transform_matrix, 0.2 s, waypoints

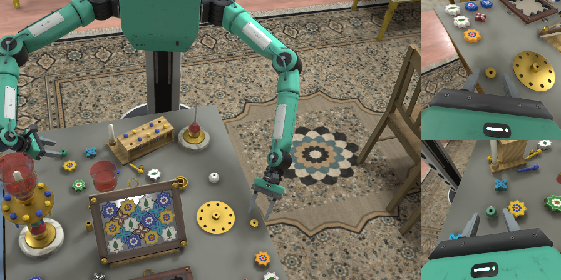R 600 -381 854, -38 66 -64, 87 50 0, 55. L 858 394 842, 70 -33 -64, -43 -90 0, 54. Base. Camera 1793 105 2298, -66 6 -75, 1 100 7
right matrix: -0.324 0.867 -0.378 0.600 0.557 0.498 0.665 -0.381 0.765 0.005 -0.644 0.854; gripper: 0.055
left matrix: 0.575 -0.428 0.697 0.858 -0.274 -0.904 -0.329 0.394 0.771 -0.002 -0.637 0.842; gripper: 0.054
base: 0.000 0.000 0.000

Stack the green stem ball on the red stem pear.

right matrix: -0.328 0.865 -0.380 0.600 0.556 0.502 0.662 -0.381 0.763 0.006 -0.646 0.854
left matrix: 0.574 -0.429 0.697 0.858 -0.276 -0.903 -0.329 0.392 0.771 -0.003 -0.637 0.844
base: 0.000 0.000 -0.001
